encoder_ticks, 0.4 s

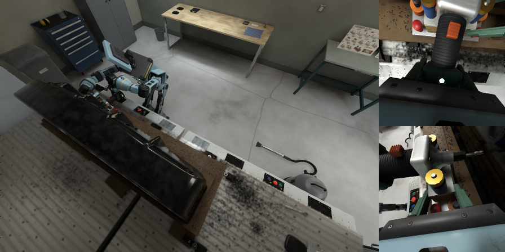R joints 117 24 -66 68 116 -74 -47, 622 -26 309, 0 78 -62, 100 0 0, 56. L joints 142 21 -82 99 -85 97 -109, 502 46 342, 31 -4 -95, -13 -99 0, 70. Torso joints 362. Base. Camera 940 1163 1383, -44 -25 -87, -50 87 1
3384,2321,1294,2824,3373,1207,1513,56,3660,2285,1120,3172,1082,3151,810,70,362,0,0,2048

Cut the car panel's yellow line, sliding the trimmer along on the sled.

3378,2344,1304,2821,3377,1186,1496,16,3659,2248,1116,3132,1075,3150,807,60,362,0,0,2048
